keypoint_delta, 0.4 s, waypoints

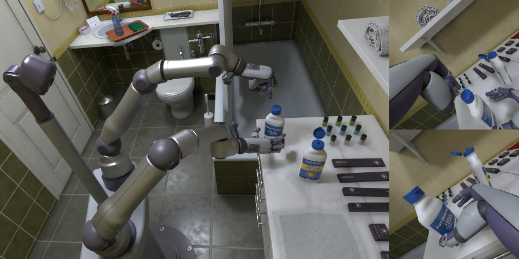R 217 816 780, 53 34 78, 83 0 -56, 92, tips 17 -3 137, 28 106 138, 6 105 138, -16 102 134. L 211 639 820, 37 93 -7, -91 38 18, 0, tips 23 -48 89, 22 -51 137, 5 -36 99, -11 -31 88. Camera 922, -9 69 72, 99 13 0

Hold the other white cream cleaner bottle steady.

R461491443489501508511501493t500490498i500508499m500511500r499513500 L459481508522491496520487496t500500499i500500500m500500500r500500500
